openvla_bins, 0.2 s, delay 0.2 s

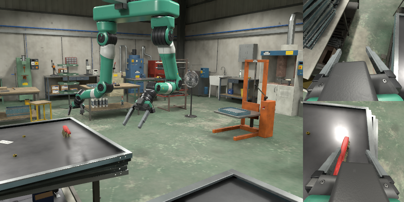R -591 93 1956, -41 56 72, 84 -9 54, 80. L -92 111 1218, -41 75 -52, -84 -10 53, 80. Base. Camera 723, 1 -99 -16

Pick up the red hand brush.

128 128 128 128 128 128 255 128 128 128 128 128 128 255 144 126 130
